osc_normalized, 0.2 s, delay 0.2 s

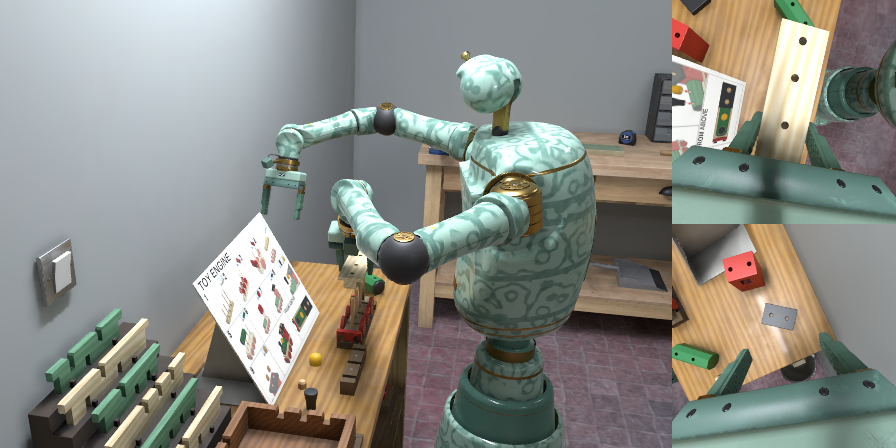R 629 -243 175, 11 32 -94, 93 -36 -1, 94. L 401 110 172, -4 -34 -94, -99 15 -1, 57. Base. Camera 353 1618 843, 6 -93 -35, -100 -7 1

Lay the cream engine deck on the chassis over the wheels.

[0.000, 0.000, 0.000, 0.000, 0.000, 0.000, -0.71, 0.003, 0.001, -0.104, 0.000, 0.000, 0.000, 0.14, 0.000, 0.000, 0.000]
